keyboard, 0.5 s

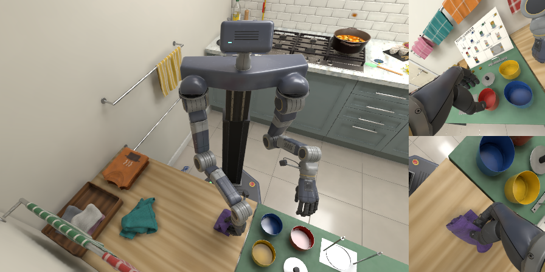R 61 1062 357, -61 75 25, 70 66 -28, 6, tips 15 31 125, 22 52 126, 4 52 125, -12 49 122, -28 49 110. L 357 896 365, -3 98 -18, 15 18 97, 47, tips 15 -16 125, 21 -78 125, 4 -78 125, -13 -78 122, -28 -80 109. Base. Camera 1899, -4 75 66, 100 6 0

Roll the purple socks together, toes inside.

R> d15 f10 s6 i3 q2 j7 x6 L> x1
